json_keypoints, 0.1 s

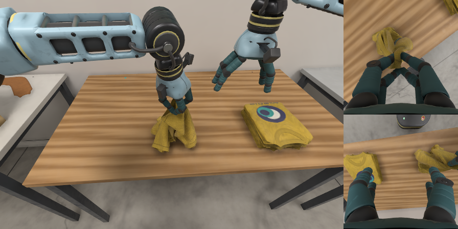R 495 -167 307, 0 0 -100, 0 100 0, 112, tips 19 -66 131, 19 66 131, -19 66 131, -19 -66 131. L 471 4 238, 22 -14 -96, -55 -84 -1, 0, tips 19 6 132, 19 -9 132, -19 -4 131, -19 5 131. Base. Head 3 45. Camera 135 4 540, 70 4 -71, 5 -100 0
{"right": {"points": [495.6, -167.4, 426.7, 495.3, -233.2, 306.7, 495.3, -101.5, 306.7], "thumb": [18.6, -65.8, 131.2], "index": [18.6, 65.7, 131.2], "middle": [-18.6, 65.7, 131.2], "ring": [-18.6, -65.7, 131.2]}, "left": {"points": [444.0, 20.9, 353.8, 465.1, -4.2, 238.0, 476.1, 12.5, 238.1], "thumb": [18.6, 5.6, 132.5], "index": [18.6, -9.2, 132.3], "middle": [-18.6, -4.2, 131.4], "ring": [-18.6, 5.1, 131.4]}, "base": [0.0, 0.0, 0.000], "head": [0.051, 0.787]}

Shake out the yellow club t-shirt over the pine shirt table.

{"right": {"points": [495.5, -167.3, 426.7, 495.3, -233.2, 306.8, 495.3, -101.5, 306.7]}, "left": {"points": [445.8, 36.0, 396.7, 476.2, 4.5, 284.5, 487.1, 21.2, 284.6], "thumb": [18.6, -24.0, 112.7], "index": [18.6, 31.3, 101.5], "middle": [-18.6, 32.7, 100.5], "ring": [-18.6, -32.1, 101.5]}}
